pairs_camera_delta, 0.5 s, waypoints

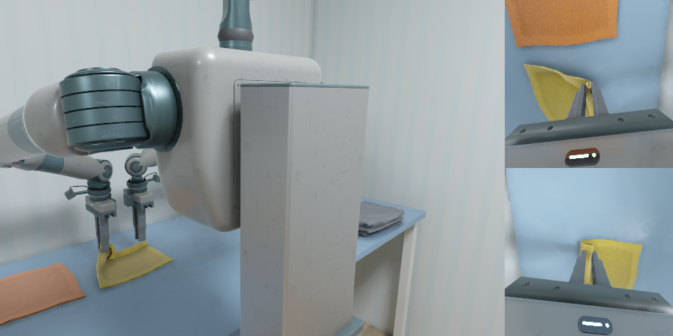R -395 241 1243, -1 98 21, 71 16 -69, 14. L -487 260 1155, -2 98 22, -70 -17 69, 14. Base. Camera 563, 1 -98 -22

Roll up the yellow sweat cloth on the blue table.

L: position x=-23 y=+5 z=-30 rotation rx=+15.3 ry=-3.3 rz=+14.7 grip=-1 | base forward=+0 left=+0 turn_left=+0.0
